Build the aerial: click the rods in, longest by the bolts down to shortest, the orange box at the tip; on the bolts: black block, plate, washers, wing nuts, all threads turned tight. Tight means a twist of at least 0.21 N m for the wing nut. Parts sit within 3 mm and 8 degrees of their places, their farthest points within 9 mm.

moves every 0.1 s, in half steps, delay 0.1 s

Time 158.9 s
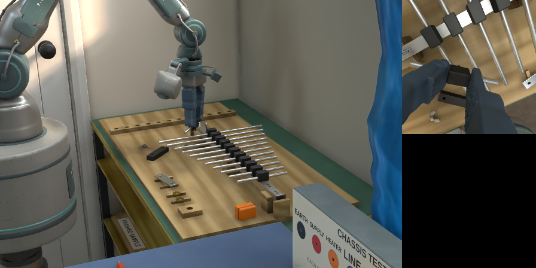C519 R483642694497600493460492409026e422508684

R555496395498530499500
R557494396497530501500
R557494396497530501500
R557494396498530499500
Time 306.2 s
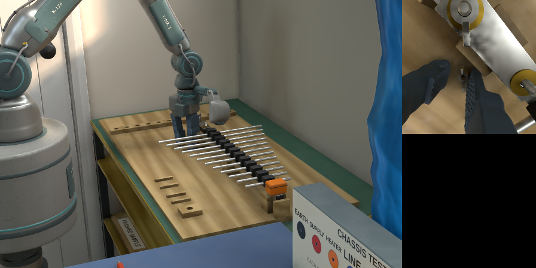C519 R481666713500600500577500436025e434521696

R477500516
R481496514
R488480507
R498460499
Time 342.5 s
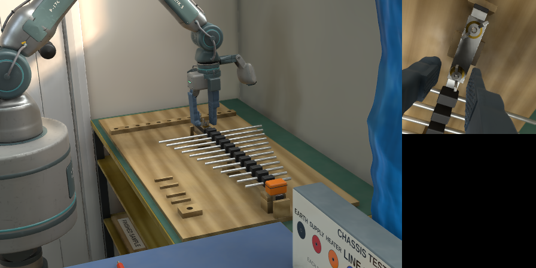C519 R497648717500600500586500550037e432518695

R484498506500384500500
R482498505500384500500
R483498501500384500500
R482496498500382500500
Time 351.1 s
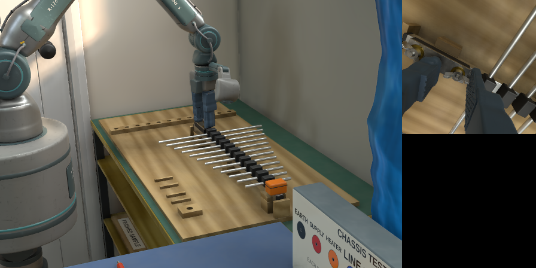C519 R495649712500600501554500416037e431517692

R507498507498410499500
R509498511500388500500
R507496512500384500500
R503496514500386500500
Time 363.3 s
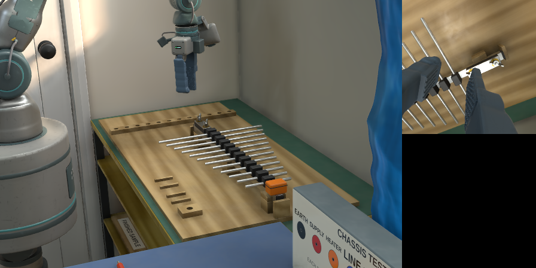C519 R483621714500600500539500592037e410502688

hold
hold
hold
hold
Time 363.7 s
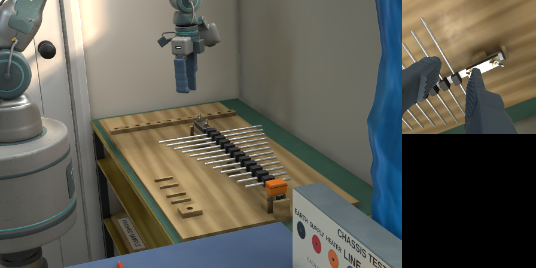C519 R483621714500600500539500592037e410502688

hold
hold
hold
hold
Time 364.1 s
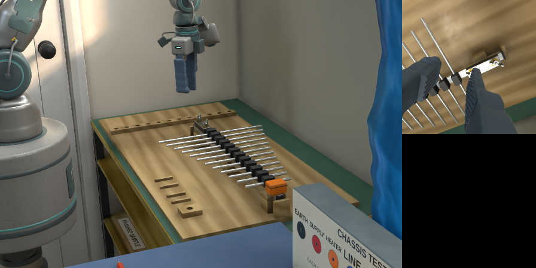C519 R483621714500600500539500592037e410502688

done
